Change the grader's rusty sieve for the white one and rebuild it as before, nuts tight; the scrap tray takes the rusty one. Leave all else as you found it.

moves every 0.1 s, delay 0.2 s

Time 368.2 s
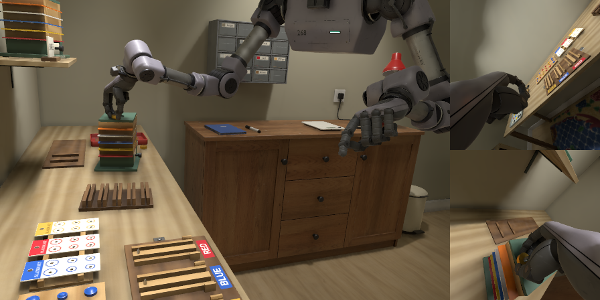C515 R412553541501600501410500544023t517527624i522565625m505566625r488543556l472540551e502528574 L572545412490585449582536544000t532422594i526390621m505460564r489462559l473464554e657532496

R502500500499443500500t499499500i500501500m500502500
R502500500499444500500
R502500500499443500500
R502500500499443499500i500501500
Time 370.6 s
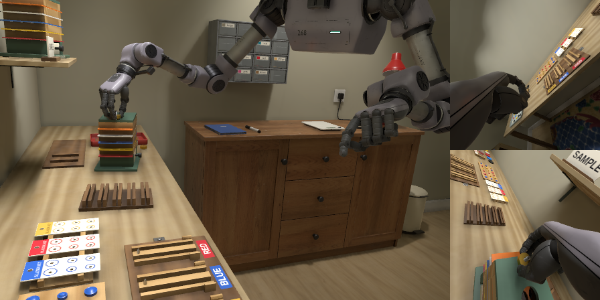C515 R413553541500600500451500413022t513529624i522563624m505567625r488542557l473538552e490523605 L572545412490585449582536544000t532422594i526390621m505460564r489462559l473464554e657532496

R499500499501519500500
R499500499500534500500
R499500499500541501500
R498500499500543501500
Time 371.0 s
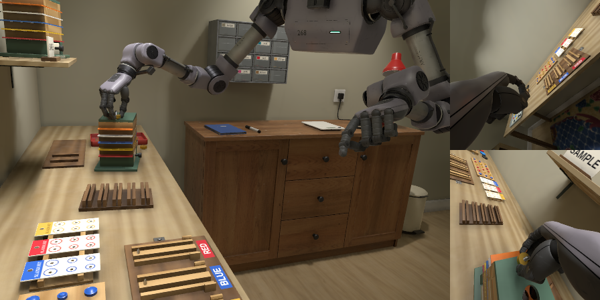C515 R413553541500600500436500423022t514529624i522564625m505566625r488543556l472539551e494527602 L572545412490585449582536544000t532422594i526390621m505460564r489462559l473464554e657532496

R498500499500544500500
R499500499501541500500
R500499497501526500500t508519495i499492498m500493498l500501500
hold
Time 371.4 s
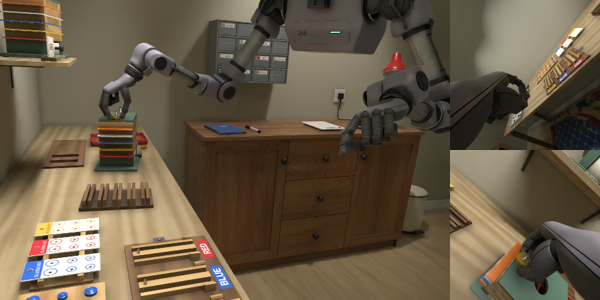C515 R413553541500600500403500476021t512528624i522565625m505564624r488543556l472539551e501531588 L572545412490585449582536544000t532422594i526390621m505460564r489462559l473464554e657532496

hold
Rt504518494m500491496
R499500499500504500500
R499500500500519500500
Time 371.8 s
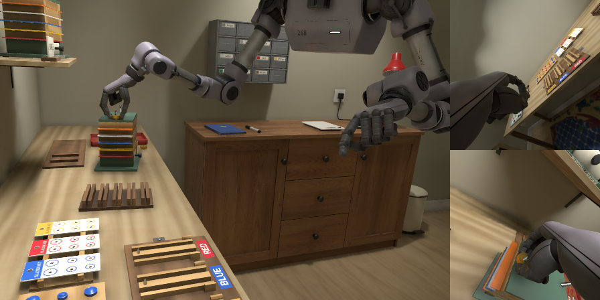C515 R413553541500600500400500491021t516529624i522564625m505566625r488543556l472540551e502531585 L572545412490585449582536544000t532422594i526390621m505460564r489462559l473464554e657532496

R499500500500534500500
R499500500501542500500
R499500502501542500500
R500500504501543500500t500514496i500496499m500487496
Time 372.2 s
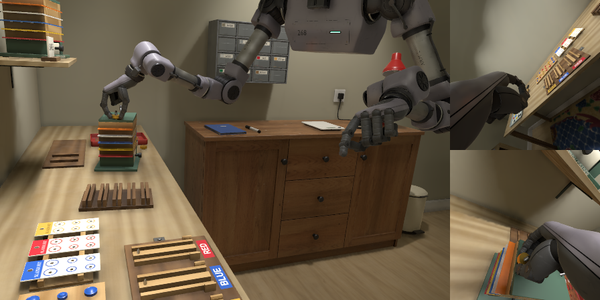C515 R413553540500600499403500525020t517531624i522562624m505568625r488543556l472540551e502529574 L572545411490585449582536544000t532422594i526390621m505460564r489462559l473464554e657532496

R500500505501540500500t500514496i500496499m500485495
R501501504502526500500
Rt501518494m500487495
R503501503501502499500
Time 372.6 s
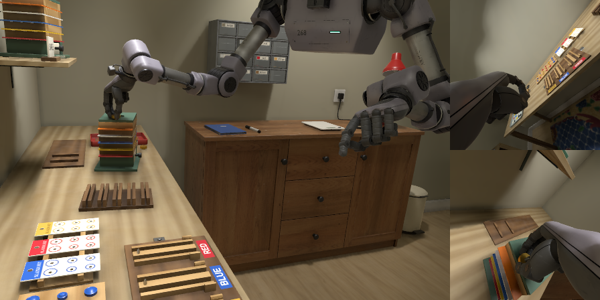C515 R412552540499600499433500574019t517530624i522562624m505567625r488543556l472540551e497521563 L571545411490585449582536544000t532422594i526390621m505460564r489462559l473464554e657532496

R503501503
hold
Rt498516495i500497499m500487495
hold
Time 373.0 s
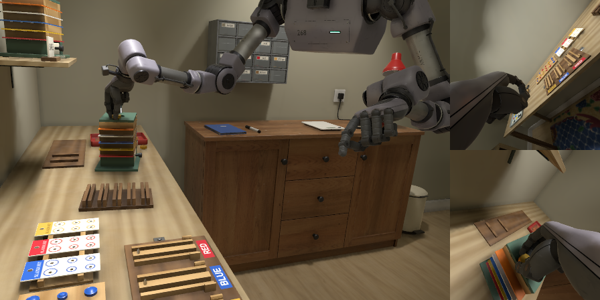C515 R412552540499600500436499577016t518532624i522560624m505566625r488543556l472540551e497521563 L572545411490585449582536544000t532422594i526390621m505460564r489462559l473464554e657532496

hold
Rt499512496i500498499m500489496
Rt500505499i500499500m500496499
Rt501500500i500501500m500501500
Rt500499500
